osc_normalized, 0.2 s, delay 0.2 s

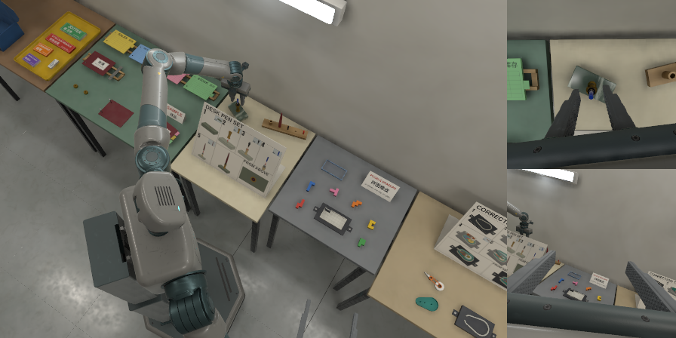R 457 -368 496, 58 81 -7, 81 -57 12, 128. L 500 678 109, 8 9 -99, 72 -69 0, 42. Base. Camera 175 -392 1738, 16 39 -91, 95 -32 2

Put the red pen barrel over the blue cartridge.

[0.000, 0.000, 0.000, 0.000, 0.000, 0.000, -1.00, 0.035, -0.013, 0.121, 0.000, 0.000, 0.000, -0.58, 0.000, 0.000, 0.000]
